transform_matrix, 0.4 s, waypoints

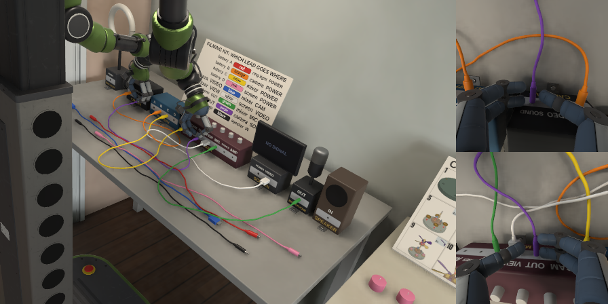R 448 -32 47, 0 -16 -99, -3 99 -16, 18, tips 0 -18 129, 12 16 131, -12 17 130. L 456 295 41, 0 -7 -100, 3 100 -7, 18, tips 0 18 130, 12 -17 130, -12 -17 130. Base. Camera -491 -863 742, 70 51 -50, 66 -73 18
right matrix: -1.000 -0.028 -0.002 0.448 -0.027 0.987 -0.158 -0.032 0.006 -0.158 -0.987 0.047; gripper: 0.018; thumb: 0.000 -0.018 0.129; index: 0.012 0.016 0.131; middle: -0.012 0.017 0.130
left matrix: -1.000 0.027 -0.002 0.456 0.027 0.997 -0.073 0.295 0.000 -0.073 -0.997 0.041; gripper: 0.018; thumb: 0.000 0.018 0.130; index: 0.012 -0.017 0.130; middle: -0.012 -0.017 0.130
base: 0.000 0.000 0.000

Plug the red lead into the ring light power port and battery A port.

right matrix: -0.995 0.098 -0.010 0.380 0.099 0.985 -0.139 -0.109 -0.004 -0.139 -0.990 0.065; middle: -0.012 0.016 0.130
left matrix: -0.992 -0.129 0.001 0.421 -0.129 0.990 -0.064 0.279 0.007 -0.064 -0.998 0.064; thumb: 0.000 0.018 0.129
